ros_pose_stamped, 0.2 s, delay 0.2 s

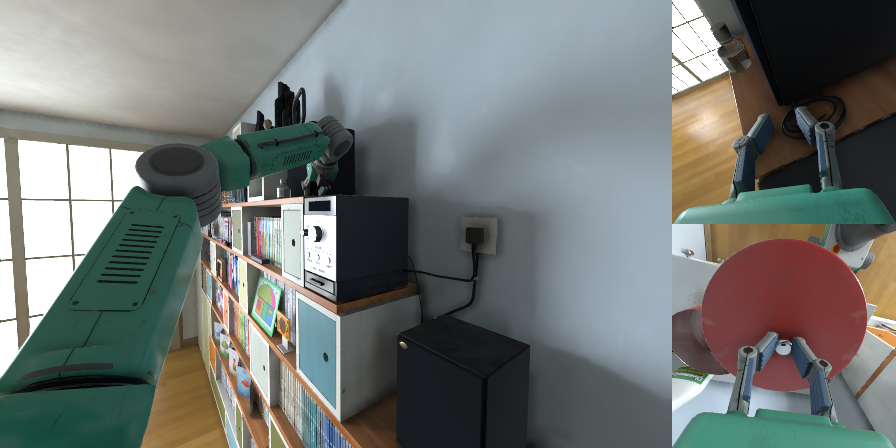R 348 -276 216, 0 0 -100, 1 100 0, 18. L 496 751 814, 25 81 -53, 96 -29 0, 31. Base. Head 54 3. Camera 96 77 760, 58 81 -5, 81 -58 0
right_pose: {position: {x: 0.3478, y: -0.2760, z: 0.2158}, orientation: {x: -0.005, y: -1.000, z: 0.002, w: 0.001}}
right_gripper: {position: 0.0185}
left_pose: {position: {x: 0.4963, y: 0.7513, z: 0.8143}, orientation: {x: -0.702, y: -0.520, z: -0.392, w: 0.289}}
left_gripper: {position: 0.0307}
base: {forward: 0.0000, left: 0.0000, turn_left: 0.000}
head: {pan: 0.951, tilt: 0.049}

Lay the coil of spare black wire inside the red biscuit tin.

right_pose: {position: {x: 0.3479, y: -0.2755, z: 0.2163}, orientation: {x: -0.005, y: -1.000, z: 0.003, w: 0.000}}
right_gripper: {position: 0.0006}
left_pose: {position: {x: 0.4966, y: 0.7526, z: 0.8073}, orientation: {x: -0.705, y: -0.520, z: -0.386, w: 0.288}}
left_gripper: {position: 0.0207}
base: {forward: -0.0001, left: -0.0001, turn_left: 0.000}
